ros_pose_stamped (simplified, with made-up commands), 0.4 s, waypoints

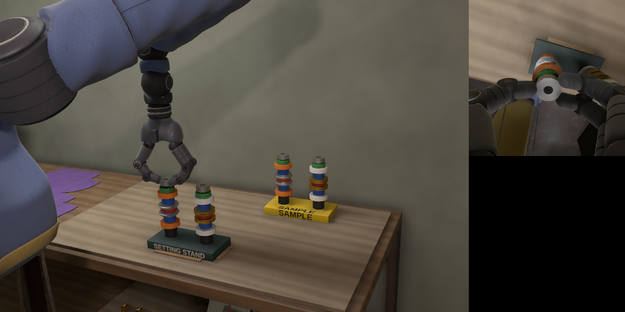R 551 -173 185, -1 0 -100, 14 -99 0, 26, tips 0 -25 157, 15 24 159, -15 24 159. Base. Camera -484 -818 612, 88 38 -29, 38 -92 -5
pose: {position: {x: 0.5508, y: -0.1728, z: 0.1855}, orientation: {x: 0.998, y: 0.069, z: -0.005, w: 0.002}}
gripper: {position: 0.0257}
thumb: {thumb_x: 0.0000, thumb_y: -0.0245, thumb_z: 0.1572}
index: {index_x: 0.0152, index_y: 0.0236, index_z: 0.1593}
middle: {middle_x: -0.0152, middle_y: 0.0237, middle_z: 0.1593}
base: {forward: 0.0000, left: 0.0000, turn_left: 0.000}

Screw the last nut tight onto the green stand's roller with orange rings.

pose: {position: {x: 0.5525, y: -0.1727, z: 0.1857}, orientation: {x: 0.947, y: -0.321, z: -0.006, w: 0.000}}
gripper: {position: 0.0110}
thumb: {thumb_x: 0.0000, thumb_y: -0.0136, thumb_z: 0.1520}
index: {index_x: 0.0152, index_y: 0.0126, index_z: 0.1553}
middle: {middle_x: -0.0152, middle_y: 0.0119, middle_z: 0.1547}
